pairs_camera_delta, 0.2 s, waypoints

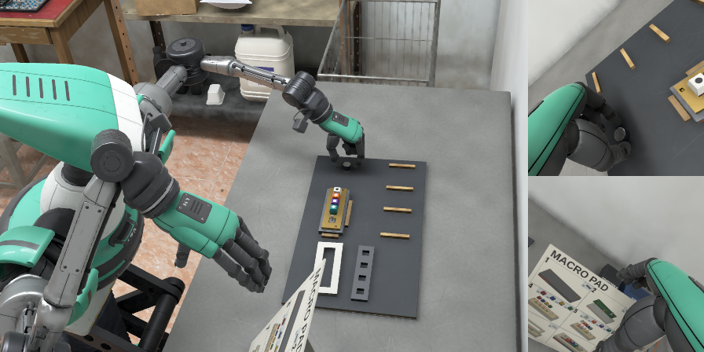R -58 121 933, 10 75 65, 97 9 -25, 96, tips 15 -12 123, 21 106 124, 4 106 125, -13 107 122, -28 104 102. L 197 -30 1629, 11 76 65, -97 -6 23, 13, tips 15 -27 125, 15 -67 126, 6 -44 74, -10 -41 66, -21 -39 60. Base. Camera 1077, -10 -76 -65

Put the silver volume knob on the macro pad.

R: position x=+0 y=+0 z=+0 | L: position x=+0 y=+0 z=+0 grip=-1 thumb thumb_x=+0 thumb_y=-2 thumb_z=+0 index index_x=+0 index_y=+2 index_z=+0 middle middle_x=-1 middle_y=+0 middle_z=+0 ring ring_x=+0 ring_y=+0 ring_z=+0 little little_x=+0 little_y=+0 little_z=-1
